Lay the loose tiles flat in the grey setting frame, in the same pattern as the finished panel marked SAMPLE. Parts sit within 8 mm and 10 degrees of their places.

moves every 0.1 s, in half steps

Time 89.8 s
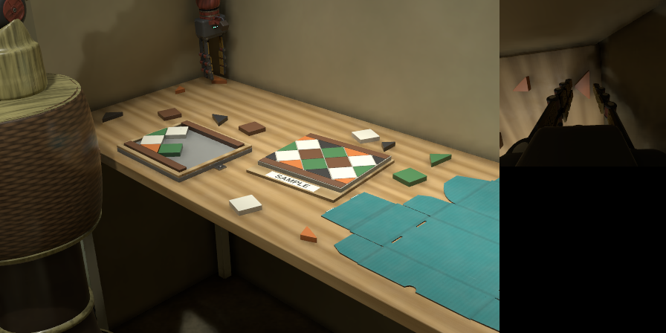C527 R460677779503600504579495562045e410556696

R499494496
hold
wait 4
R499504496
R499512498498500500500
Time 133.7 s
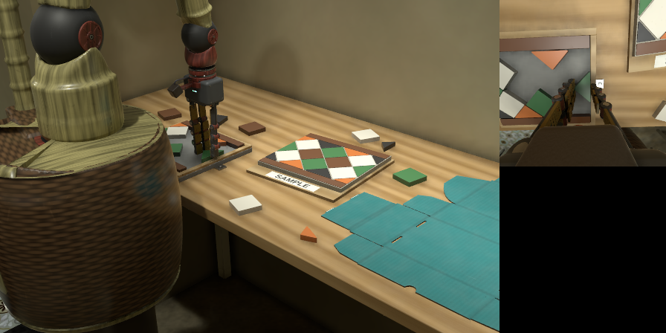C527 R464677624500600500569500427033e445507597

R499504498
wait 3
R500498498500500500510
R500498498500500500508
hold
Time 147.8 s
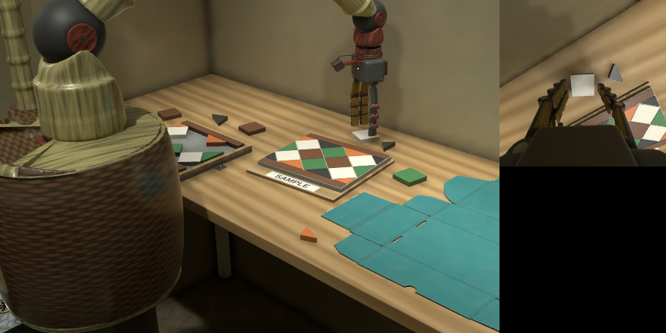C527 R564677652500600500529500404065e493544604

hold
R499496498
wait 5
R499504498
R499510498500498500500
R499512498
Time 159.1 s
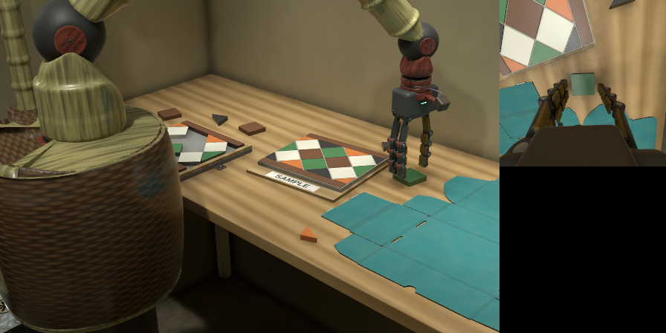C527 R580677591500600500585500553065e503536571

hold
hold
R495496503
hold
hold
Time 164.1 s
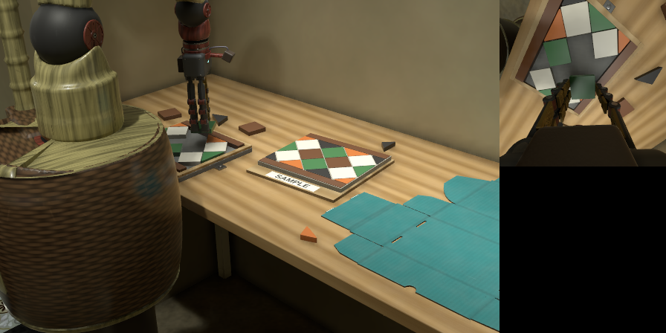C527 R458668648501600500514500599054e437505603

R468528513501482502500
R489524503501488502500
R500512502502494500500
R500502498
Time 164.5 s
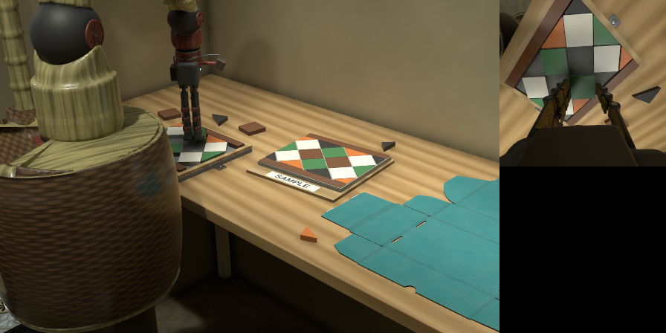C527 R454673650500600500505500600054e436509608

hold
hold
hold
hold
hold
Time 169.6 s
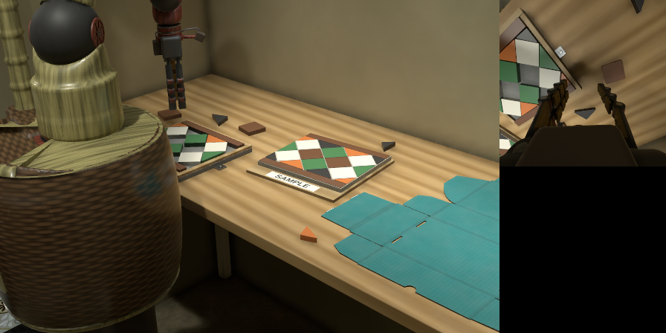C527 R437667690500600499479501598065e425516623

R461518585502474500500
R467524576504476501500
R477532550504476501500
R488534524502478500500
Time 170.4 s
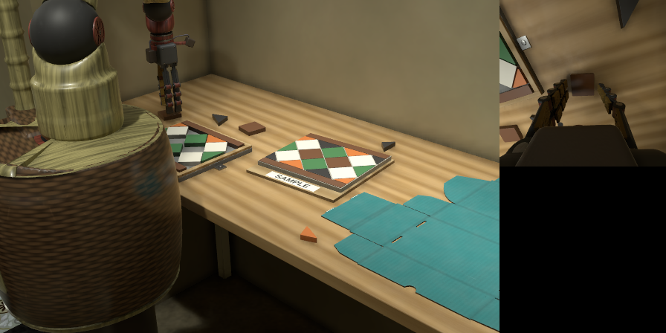C527 R430677707500600499454501589065e421530635

hold
hold
hold
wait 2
R500504498
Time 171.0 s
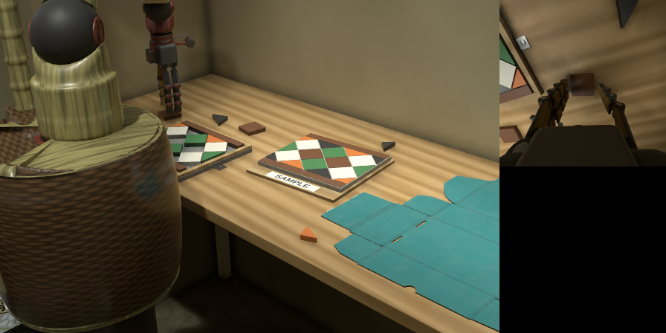C527 R430677707500600500454500589065e421530635

R500512498
R499512496
R499508496500500498481
R499504496
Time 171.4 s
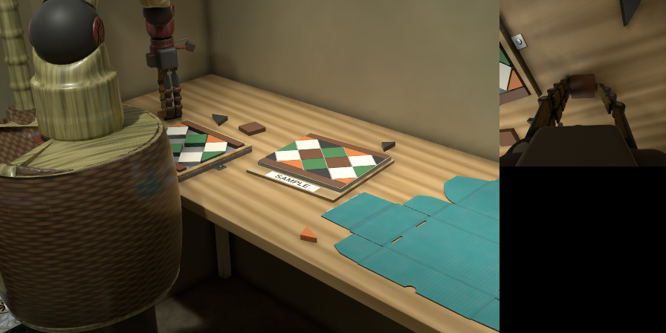C527 R430681707501600500454500589065e421532636

hold
R500498498
hold
hold
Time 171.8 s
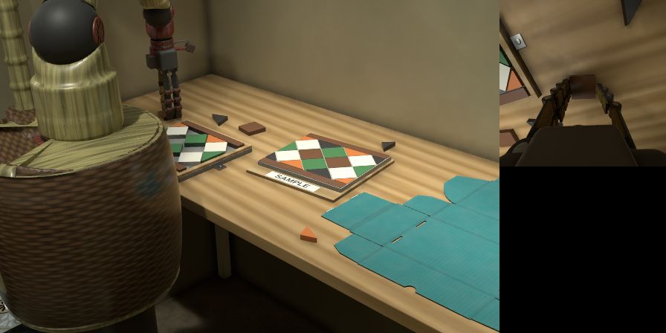C527 R430681707501600500454500589054e421532637

hold
hold
hold
R499486498
R499474496
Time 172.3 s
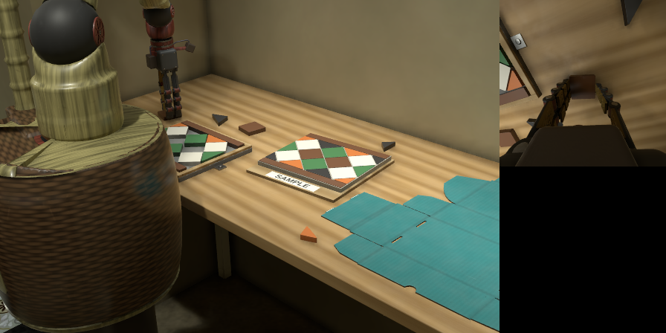C527 R430680707501600500454500589054e421532636

R501458488500500500490
R505446472
R509444447500502500500
R513452421500506502500
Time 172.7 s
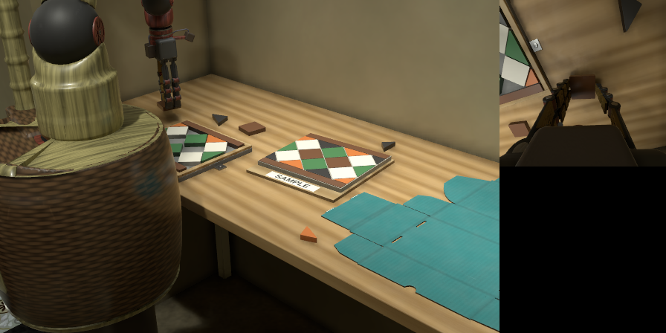C527 R431671701501600500455500589054e421522630

R515468405500514502500
R517480399500522500500
R517490399498524500500
R516496401498524500500
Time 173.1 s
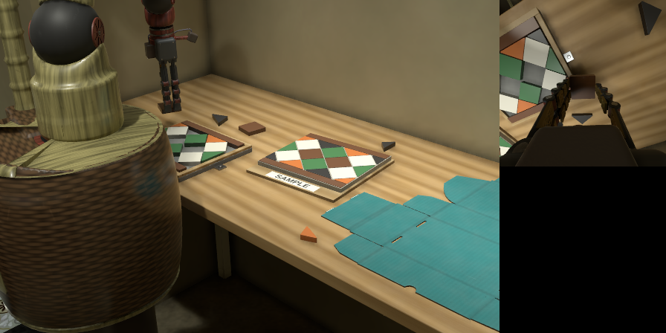C527 R435666680500600501467499595054e423511618

R518500400498526500500
R518502400498526500500
R517506405498524500500
R513514415498524500500
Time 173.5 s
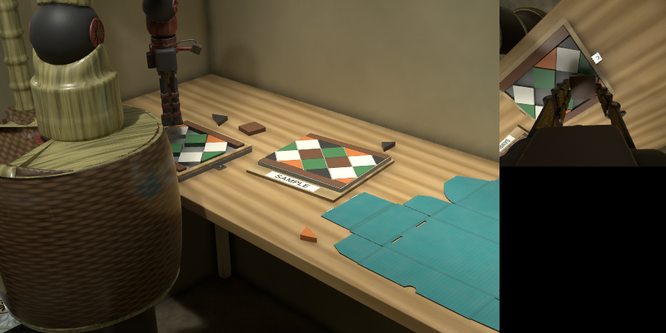C527 R438667659500600501486499599054e426506609

R509520438498524500500
R505524462498522500500
R502520484500516500500
R501512494500508500500
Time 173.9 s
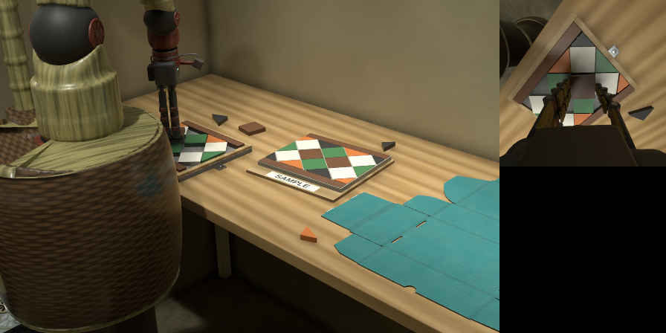C527 R440673650500600500502500600054e428508608

R500502498500504500500
hold
hold
hold
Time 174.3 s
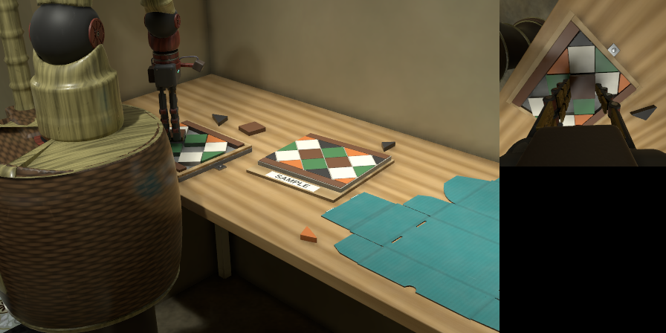C527 R440674650500600500504500600054e428508608

hold
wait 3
R499500498
R499502498
R499506498
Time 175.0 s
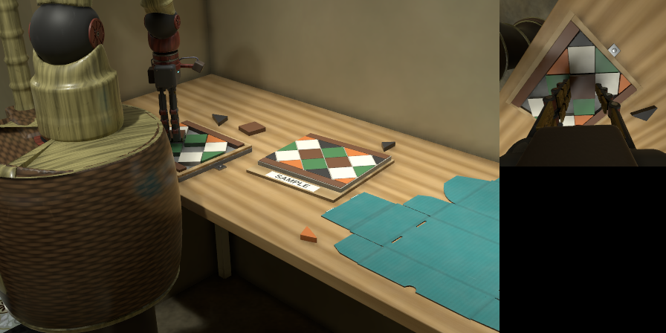C527 R440674650500600500503500600054e428509609

R499506498
R499506496
R499504498
R500500498
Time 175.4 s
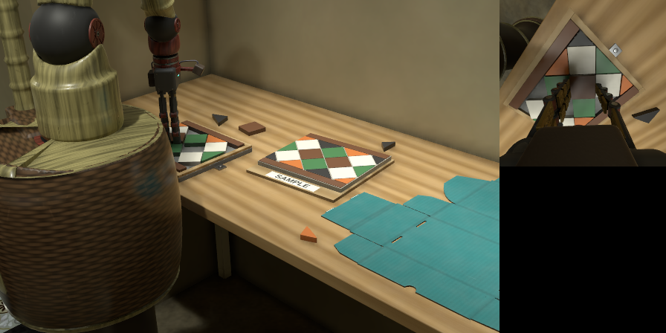C527 R440676650500600500503500600054e428510610

hold
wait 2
R499496498500500500510
R499496498500500500507
hold
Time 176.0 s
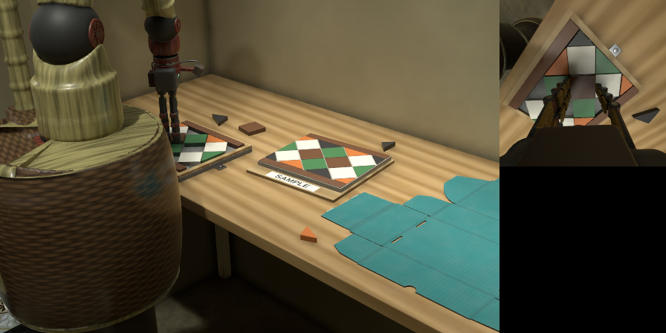C527 R440676650500600500503500600054e428510610

hold
hold
hold
hold
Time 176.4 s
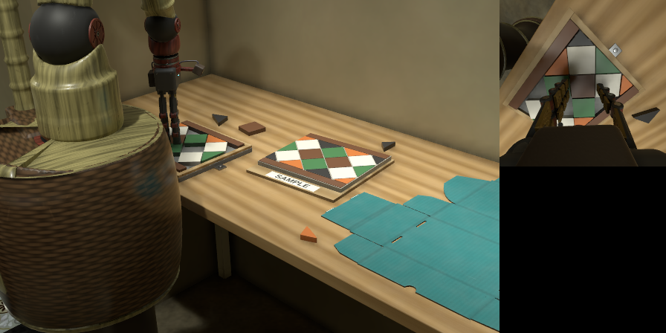C527 R440676650500600500503500600061e428510610

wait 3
R499490496
R502480499
R514466503
R530458512500500500504
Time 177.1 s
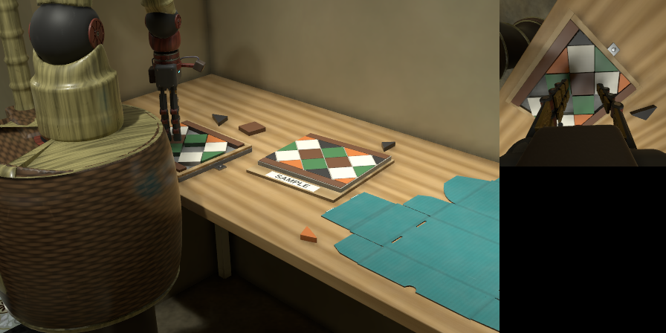C527 R441673651500600500504500600061e429508608

R554462524500506500500
R574474533500514500500
R585484539500526500500
R585490539500538498500
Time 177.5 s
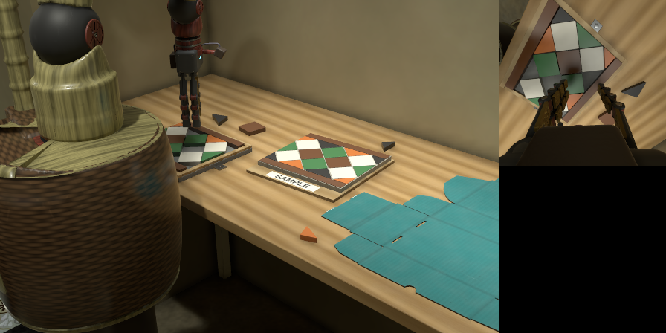C527 R456667658500600500514500599065e436507608

R586494537500546498500
R584496537500546498500
R586500537500546498500
R584508537500548498500
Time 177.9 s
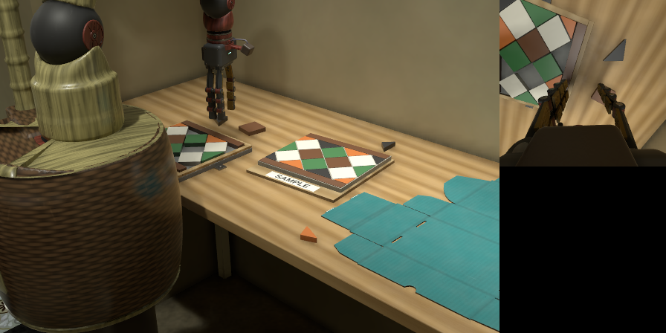C527 R475667666500600500547500588065e445512611

R578518534500548498500
R567526529500546498500
R543530519502546499500
R520530509502542499500
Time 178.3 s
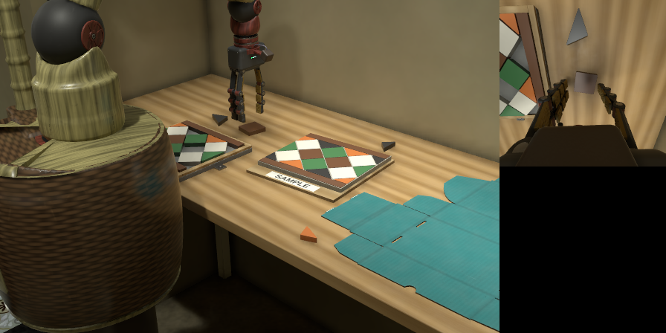C527 R489673673500600499575501566065e454521617

R506522499500530498500
R500510498500516498500
R499502498
hold
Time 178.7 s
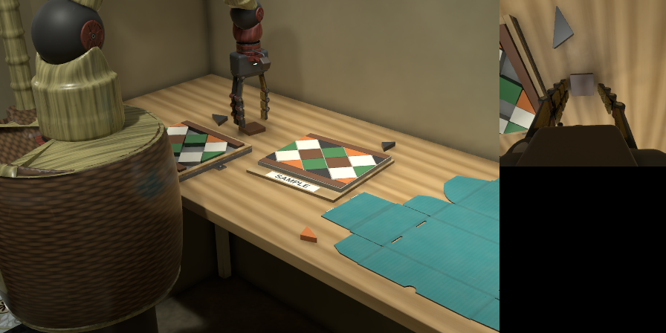C527 R490677673500600500584500554065e455524618

hold
R499496498
hold
hold
hold
R499496498
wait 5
R499504496
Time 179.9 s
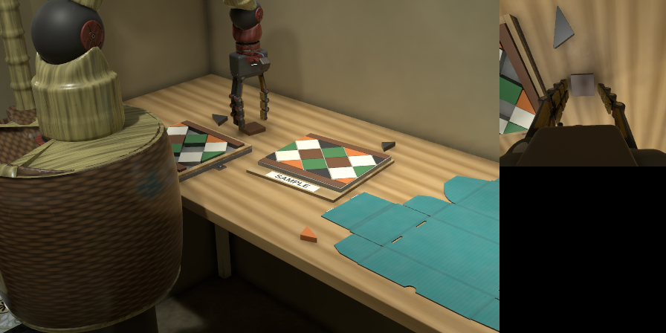C527 R490677673500600500584500554065e455524618

R499510496
R499512498
R500510498502500500481
R499506498
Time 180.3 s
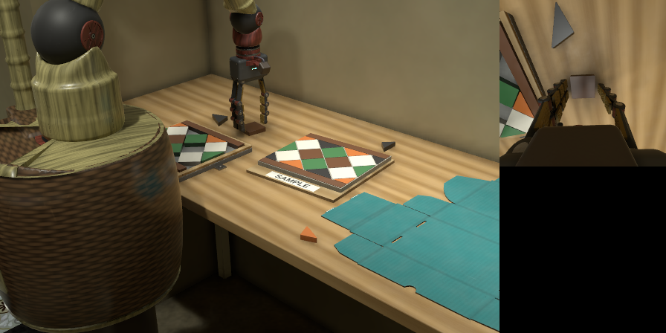C527 R490680673500600500584500554065e456526619

hold
hold
hold
hold
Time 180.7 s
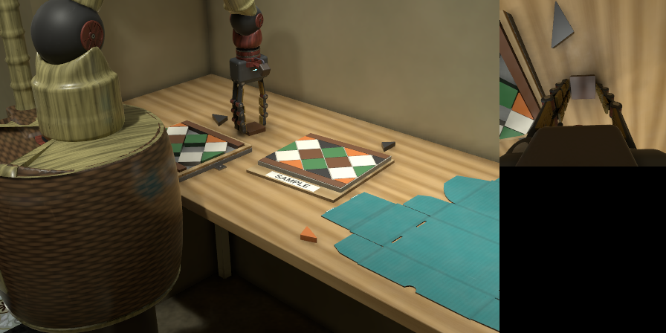C527 R490681673500600500584500554054e456526619

hold
hold
hold
R500488498
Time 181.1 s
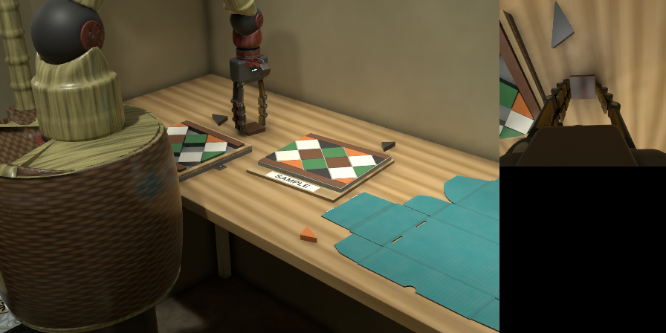C527 R490680673500600500584500554054e456526619

R499478496
R494462492
R486450482500502500500
R467446465500504500500
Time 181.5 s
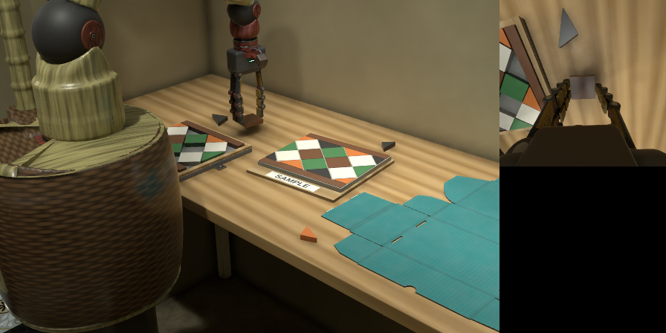C527 R488672671500600501585499553054e454521616

R449454446500508500500
R440468436500518500500
R436480433498526501500
R434490432498528501500
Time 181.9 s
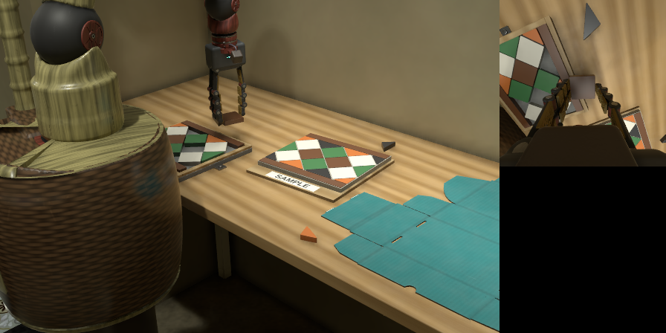C527 R474667658501600501591499540054e446510607

R434496432500528502500
R435498430500530502500
R435500430500530502500
R440506434500530502500
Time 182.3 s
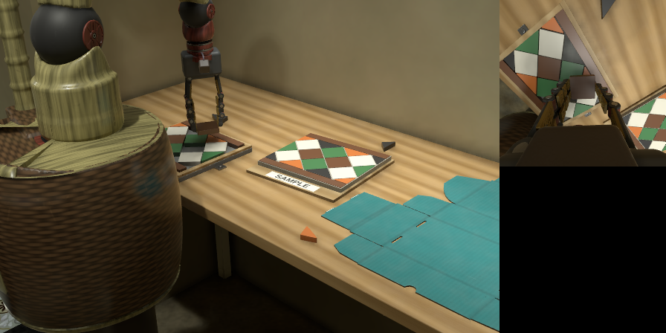C527 R460667643501600501598499519054e439504601

R446512442500530502500
R461518457498528501500
R478522474498526500500
R490518489500518500500
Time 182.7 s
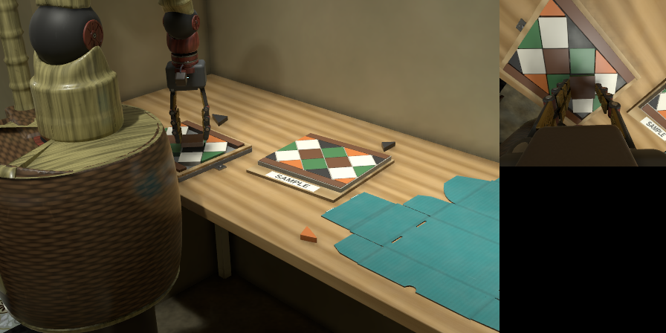C527 R453672636501600500600499498054e436505600

R495510495500510500500
hold
hold
hold
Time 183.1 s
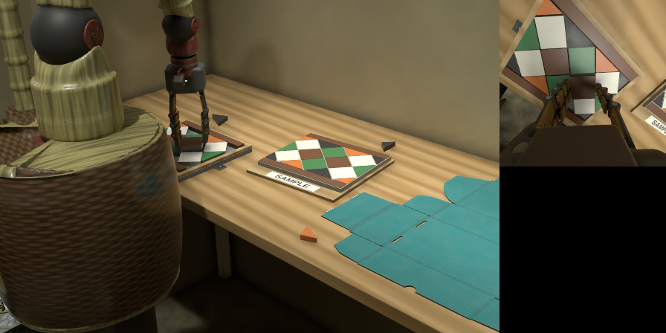C527 R453673636501600500600499496054e436506601

hold
hold
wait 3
R500500498
R502502499500498502500
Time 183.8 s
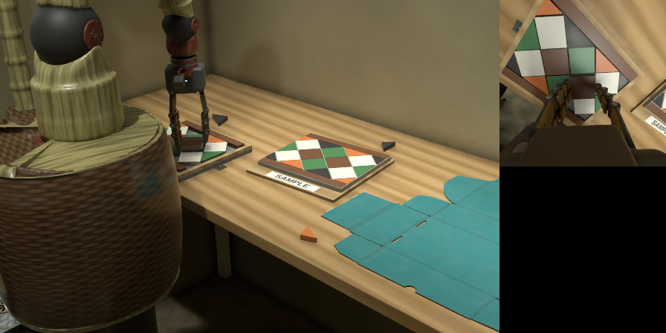C527 R453673636501600500600499496054e436506601

R502504499
R502504499
R500504498
R499504498
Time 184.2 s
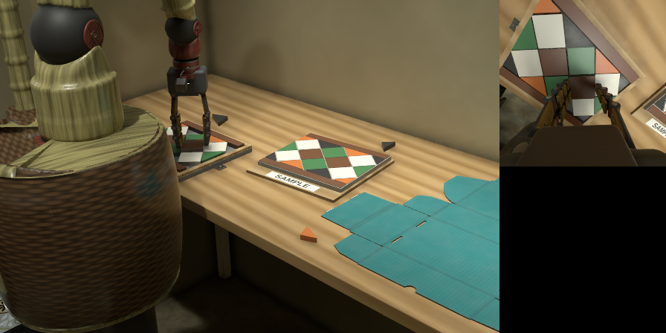C527 R453675636500600500600500497054e437507602

R499504498
R499504498
R499502498
hold
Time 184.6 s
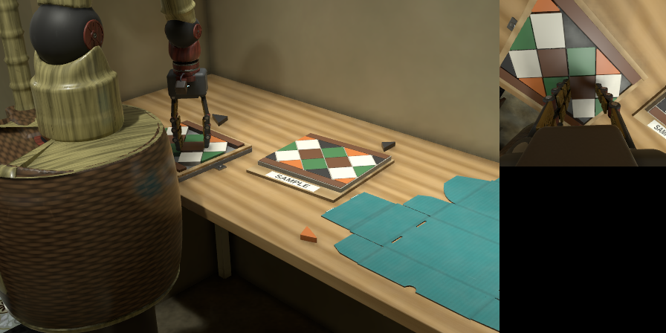C527 R453676636500600500600500497054e438508603

hold
hold
hold
hold
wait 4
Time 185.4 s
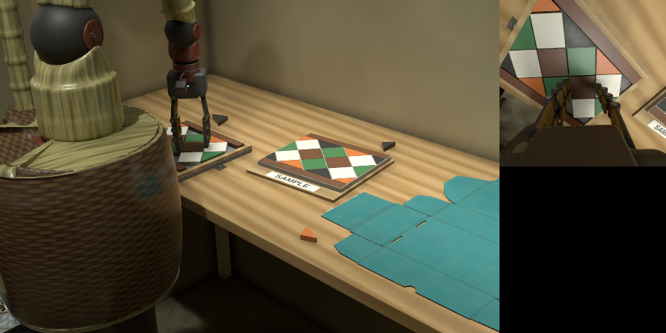C527 R453676636500600500600500497054e438508603

R500496498502500500510
R500496498502500500507
hold
hold
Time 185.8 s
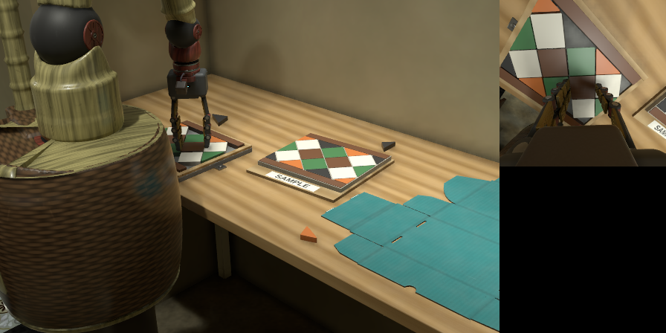C527 R453676636500600500600500497057e438508603

hold
hold
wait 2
R499488498
R500478500
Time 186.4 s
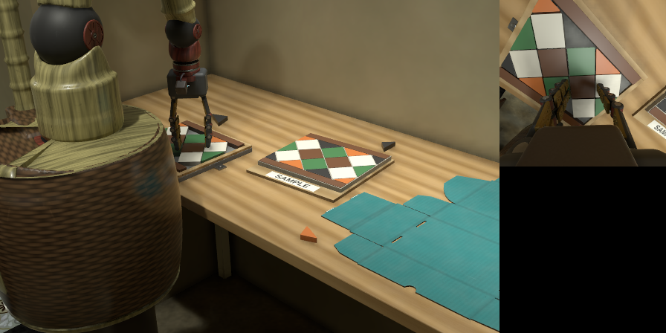C527 R453676636500600500600500497061e438508603

R503466513
R508458533500500500487
R517462564500498500500
R522474586500496500500
